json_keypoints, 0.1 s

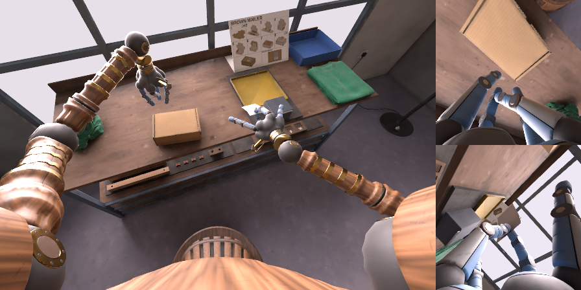R 686 -203 180, 92 24 -31, 30 8 95, 0, tips 0 -6 177, 127 0 172, 0 7 178, -125 0 174. L 771 264 185, 0 0 -100, -99 -15 0, 0, tips 0 -28 160, 32 -5 189, -1 -37 190, -32 -3 189. Base. Head -2 59. Camera 105 -3 861, 52 -2 -86, -3 -100 0
{"right": {"points": [576.1, -231.9, 216.4, 683.5, -203.4, 170.0, 689.4, -201.7, 189.0], "thumb": [0.0, -6.2, 177.3], "index": [127.2, 0.4, 172.3], "middle": [0.4, 6.8, 177.7], "ring": [-125.1, 0.1, 173.5]}, "left": {"points": [770.7, 263.6, 305.4, 761.0, 262.2, 185.3, 780.8, 265.2, 185.4], "thumb": [0.0, -28.3, 159.6], "index": [31.9, -5.0, 189.2], "middle": [-0.7, -36.6, 190.3], "ring": [-31.8, -3.3, 189.2]}, "base": [0.0, 0.0, 0.000], "head": [-0.031, 1.023]}

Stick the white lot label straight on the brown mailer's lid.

{"right": {"points": [573.4, -181.7, 216.1, 680.9, -154.2, 169.5, 687.0, -152.5, 188.7], "thumb": [0.0, 20.6, 156.4], "index": [129.8, 0.3, 170.7], "middle": [0.3, -31.8, 143.5], "ring": [-130.3, 0.1, 170.1]}, "left": {"points": [770.6, 263.6, 305.5, 760.9, 262.1, 185.4, 780.7, 265.1, 185.5], "thumb": [0.0, -29.2, 158.7], "index": [32.0, -5.1, 189.2], "middle": [-0.7, -34.5, 189.9], "ring": [-32.0, -3.3, 190.1]}, "base": [-0.2, 0.0, 0.000]}
